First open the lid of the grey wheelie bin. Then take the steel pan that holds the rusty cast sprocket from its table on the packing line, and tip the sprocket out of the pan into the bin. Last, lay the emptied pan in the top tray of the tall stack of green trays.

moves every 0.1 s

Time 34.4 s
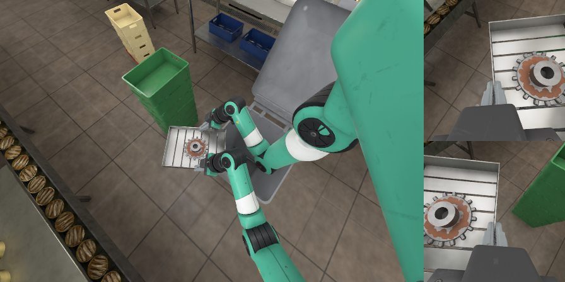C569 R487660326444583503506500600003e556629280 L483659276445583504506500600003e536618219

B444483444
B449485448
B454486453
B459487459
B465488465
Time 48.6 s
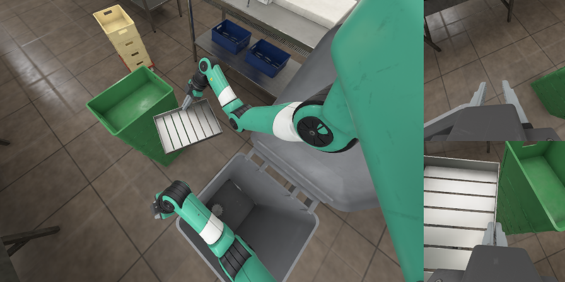C569 R465651351448583481461496592003e531616316 L446656233449583476457500590032e520618208

B530427543
B530426543
B530427543
B530428542
B529430541
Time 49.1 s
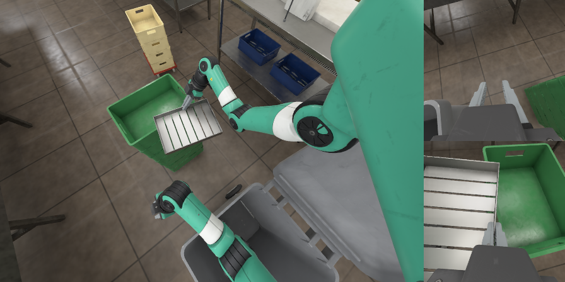C568 R465651351448583481461496592003e530616316 L446656233449583476457500590032e520618208

B528432540
B527435539
B525437537
B524440535
B522444533
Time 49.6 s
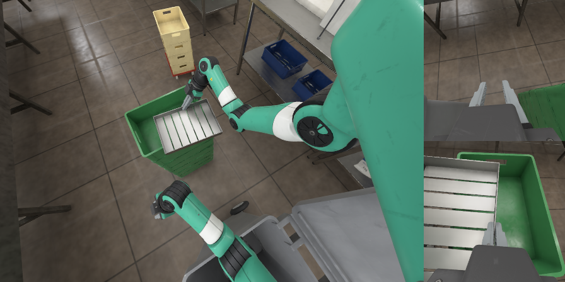C568 R465651351448583481461496592003e532616313 L446656233449583476457500590032e520618206

B521448531
B519452528
B518456526
B515461523
B513466520
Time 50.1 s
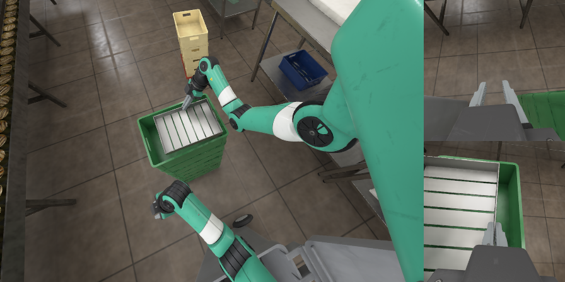C568 R465651351448583481461496592003e532616314 L445656233449583476457500590032e520618207

L500500499 B511472516
B509477513
B506483510
B504488507
hold
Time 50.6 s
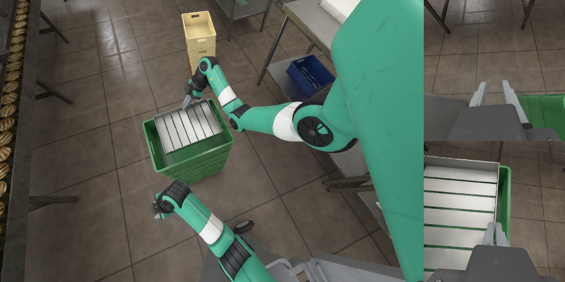C568 R465651351448583481461496592003e531616316 L445656233449583476457500590032e520618208

hold
hold
hold
hold
hold
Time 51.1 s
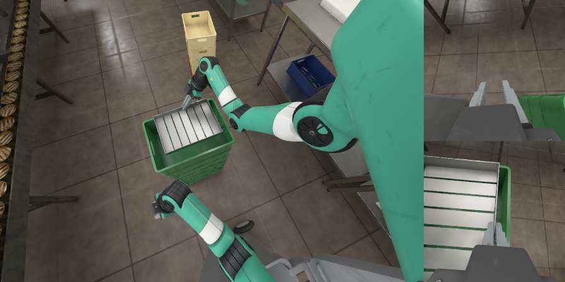C569 R465651351448583481461496592003e531616316 L445656233449583476457500590032e520618208

hold
R499503498
R497509495
R494518490499500501500
R492527487500499501500
R493535487
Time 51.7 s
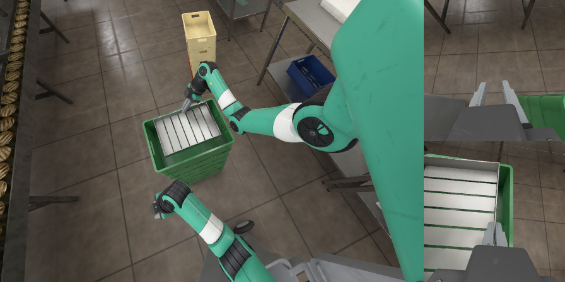C569 R463656349447583482461495592003e531617314 L445656233449583476457500590032e520618208

R496541488501499501500
R499545491501500501500
R501547493501500501500
R502548494
R502546496500500500500
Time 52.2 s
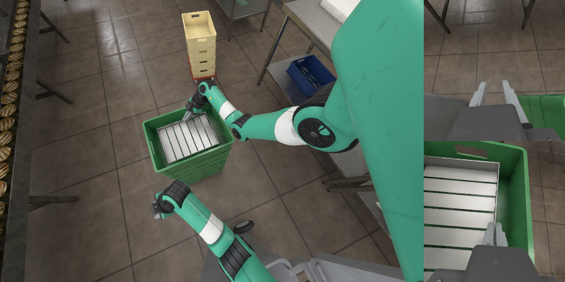C569 R462675345446582484460492592003e533620309 L445656233449583476457500590032e520618208

R502541498500500500500
R501535499
R501527500
R500521500
R500516500
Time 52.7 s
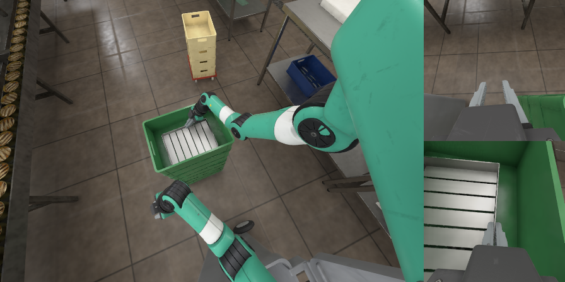C569 R463690344446582483460492591003e532619310 L445656233449583476457500590032e520618208

R500513501
R500510500
R500507500503501501519
hold
hold
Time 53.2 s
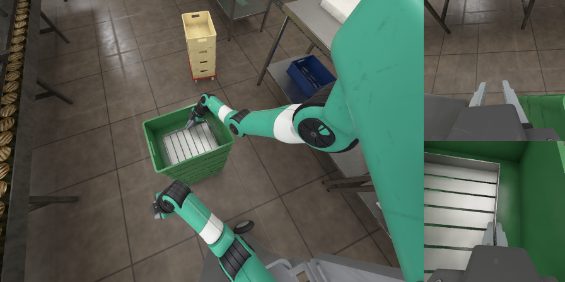C568 R463693344446582482460494592003e531618312 L445656233449583476457500590032e520618208

hold
hold
hold
hold
hold
R500496500
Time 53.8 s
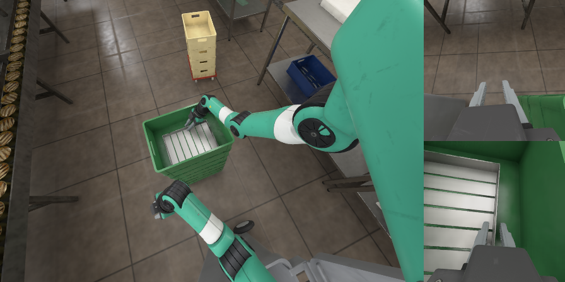C569 R463694344446582484461491592022e531619311 L445656233449583476457500590032e520618208

R500490500
R500479500
R500469500
R499458500
R498450500500500500534
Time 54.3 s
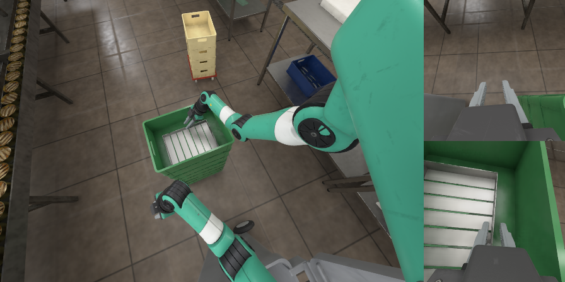C569 R463685344446582485461491592022e533621308 L445656233449583476457500590032e520618208

R497443499
R496439498
R495438498
R494441498
R495451498
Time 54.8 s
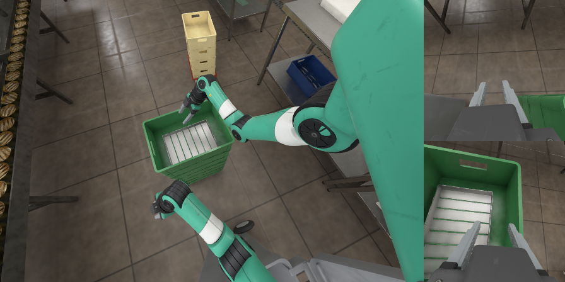C569 R461660344446583485461491592056e533620308 L445656233449583476457500590032e520618208

R497465498
R498480499
R499491499
hold
R500499500
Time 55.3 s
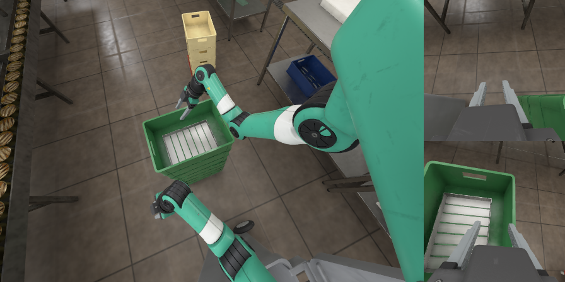C569 R460651343446582485461491592056e531619310 L445656233449583476457500590032e520618208

hold
hold
hold
hold
hold
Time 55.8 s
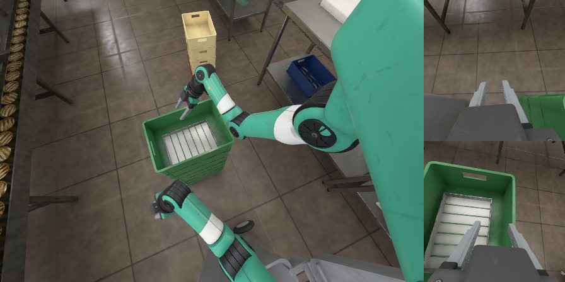C569 R461651343446582485461491592056e531619310 L445656233449583476457500590032e520618208

hold
hold
hold
hold
hold
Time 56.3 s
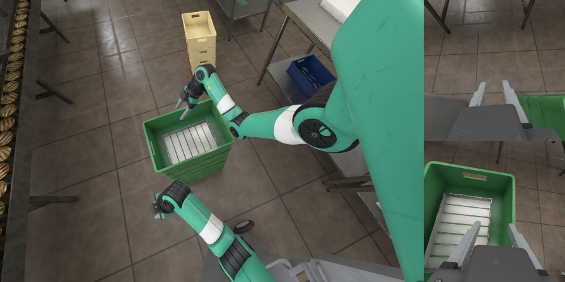C569 R461651343446582485461491592056e531619310 L445656233449583476457500590032e520618208

done
